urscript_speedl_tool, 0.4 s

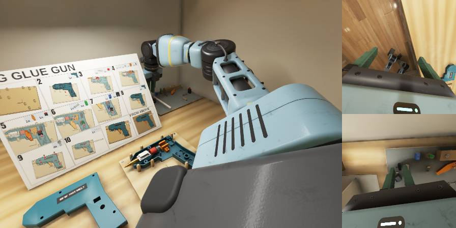R -108 311 687, -13 98 12, 66 0 75, 22. L -357 205 -228, 0 100 0, -8 0 100, 110. Base. Head -70 34. Camera 371, 0 55 83, 100 0 0

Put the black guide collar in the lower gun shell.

speedl(in_tool([-0.010, 0.003, 0.034, 0.00, 0.00, 0.02]), a=5) # right
rq_move(225) # right
speedl(in_tool([0.000, 0.000, 0.000, 0.00, 0.00, 0.00]), a=5) # left
rq_move(0) # left
set_base([0.000, 0.000, 0.000])
set_head([0.00, 0.00])
